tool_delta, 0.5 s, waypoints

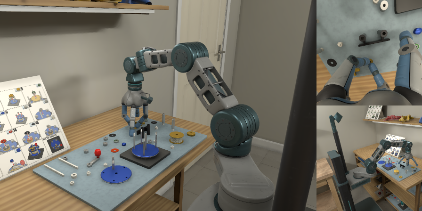R -91 471 1117, 0 100 0, -100 0 3, 2, tips 0 -11 158, 108 0 150, 0 10 158, -108 0 150. Base. Camera 507, 1 32 95, 100 -2 0

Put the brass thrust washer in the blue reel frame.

R537490446500500500498t500511494i492500505m500483490r509500505 B500500500
